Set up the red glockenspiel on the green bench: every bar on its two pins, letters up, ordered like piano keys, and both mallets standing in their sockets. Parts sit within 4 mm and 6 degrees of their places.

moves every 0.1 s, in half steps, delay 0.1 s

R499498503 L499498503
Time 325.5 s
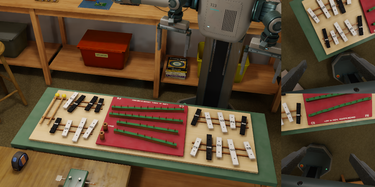C539 R539706581500600500410500544128e475651636 L628704527500600500410500544128e711650540

B501498501
B505491504
B510482509
B514472513
B518464516
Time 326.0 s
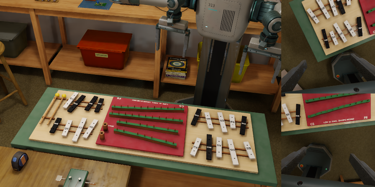C539 R535706579500600500409500542128e471651633 L626704527499600500409499542128e709650541

B523458519
B526452523
B528447525
B530444527
B532442528
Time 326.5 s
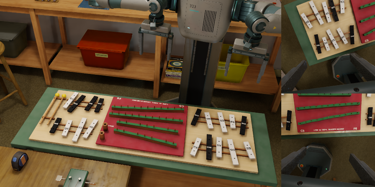C539 R514706570500600500406500535128e448651620 L609704526500600500406500535128e692650546

B533440528
B532440528
B531443527
R502498503 B529446525
B527451523
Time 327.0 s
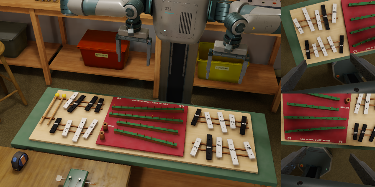C539 R489706557500600500403500525128e419651599 L588704523500600500403500525128e669650552

B523456521
B520463518
B515471514
B511480509
B506488505
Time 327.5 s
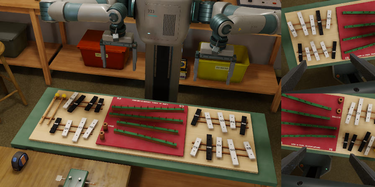C539 R474706547500600500402500518128e400651583 L575704519500600500402500518128e653650554

hold
hold
hold
hold
hold
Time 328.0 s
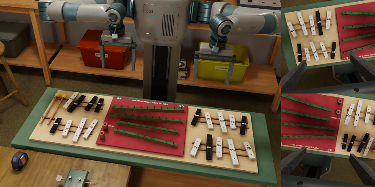C539 R474706546500600500402500518128e397651581 L575704519500600500402500518128e651650554

hold
hold
hold
hold
hold
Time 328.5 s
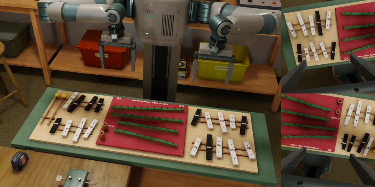C539 R474706546500600500402500518128e397651581 L574704519500600500402500518128e651650554

hold
R495498503 L501498502
R489498505 L505498504
R470498510 L513498506
R447496513 L524498508
R415496519 L537498509
R390496526 L548498512
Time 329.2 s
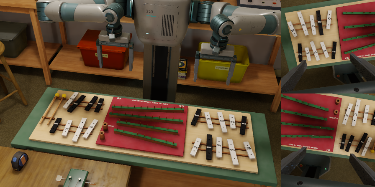C539 R470706547500600500402500518128e394652583 L576704519500600500402500518128e652650555

R371496529e419524593 L556498514
R360496531e422524600 L562498515
R356496531e425524608 L565498515
R357496533e432526608 L566500514
R359498532e441526605 L564502514
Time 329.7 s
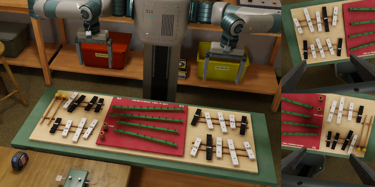C539 R445705552501600500402501518128e379656602 L588704521500600500402500518128e661653562

R366498529 L561502513
R384498527 L553502511
R407498522 L543502511
R438498514 L530502507
R465498508
